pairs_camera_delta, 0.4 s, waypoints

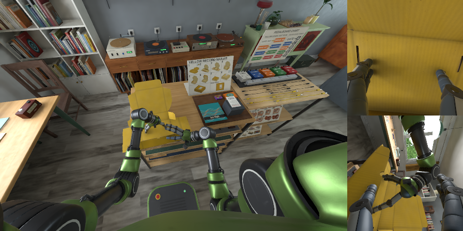R -32 110 722, -98 -14 11, 0 -60 -80, 126, tips 0 -71 148, 12 74 147, -12 74 147. L -134 99 867, -3 52 86, 97 -19 15, 126, tips 0 75 145, 12 -74 147, -12 -75 146. Base. Head -10 54. Camera 775, 0 -59 -81

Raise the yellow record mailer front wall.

R: position x=-14 y=-11 z=+38 rotation rx=+0.0 ry=+3.9 rz=-2.1 grip=-1 thumb thumb_x=+0 thumb_y=+1 thumb_z=+0 index index_x=+0 index_y=+0 index_z=+0 middle middle_x=+0 middle_y=+0 middle_z=+0 | L: position x=-1 y=+7 z=+7 rotation rx=-0.2 ry=+0.0 rz=+0.2 grip=-9 thumb thumb_x=+0 thumb_y=-3 thumb_z=+1 middle middle_x=+0 middle_y=+9 middle_z=+3 | base forward=+0 left=+0 turn_left=+0.0
